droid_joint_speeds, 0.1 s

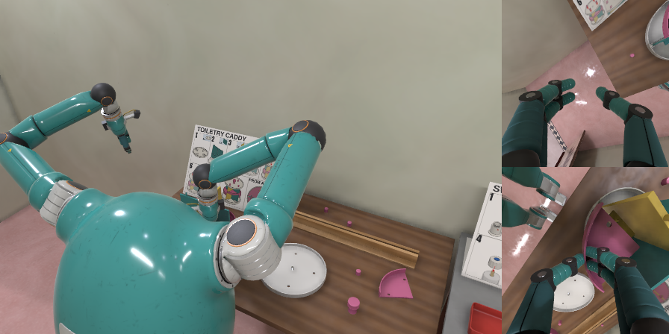R joints 114 35 -97 126 87 -62 79, 296 12 927, 9 6 -99, 81 57 11, 0, tips 0 -8 144, 12 6 146, -12 7 146. L joints 57 92 -23 114 -93 97 -95, 438 401 1097, 32 12 -94, -64 -71 -31, 30, tips 0 24 146, 12 -23 147, -12 -23 147. Torso joints 478. Base. Camera -477 -457 1753, 77 33 -55, 37 -93 -3

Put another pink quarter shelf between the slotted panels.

[-0.04, -0.06, -0.02, -0.11, -0.07, 0.03, -0.03, 1.00, 0.000, 0.000, 0.000, 0.000, 0.000, 0.000, 0.000, 0.000, 0.000, 0.00, -0.01, 0.00, -0.01, 0.00, 0.00, -0.01, 0.76, 0.000, 0.000, 0.000, 0.000, 0.000, 0.000, 0.000, 0.000, 0.000, 0.000, 0.000, 0.000, 0.00]
